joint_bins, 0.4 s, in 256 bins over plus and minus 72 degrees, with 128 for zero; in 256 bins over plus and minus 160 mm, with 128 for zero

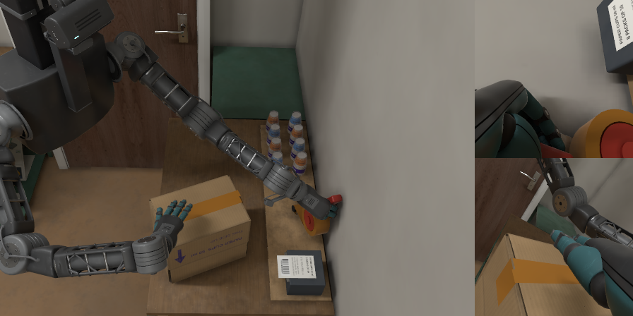R joints 58 27 -44 79 104 -96 -68, 524 -89 247, -10 20 -97, -38 90 23, 30, tips 55 104 75, 27 144 97, 4 154 101, -18 145 97. L joints 56 9 -24 48 -15 -61 -6, 793 328 168, 12 67 -73, -99 17 0, 12, tips -4 -25 122, 20 -46 120, 4 -59 123, -12 -57 121. Torso joints 427. Base. Camera 1058 -551 1398, -37 54 -76, 79 61 5

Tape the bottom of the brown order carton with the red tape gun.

128 128 128 129 128 128 128 78 128 128 128 128 128 128 128 128 128 128 128 128 118 130 140 139 123 106 159 0 128 126 127 129 121 133 128 127 129 128 130 127 128 128 128 128
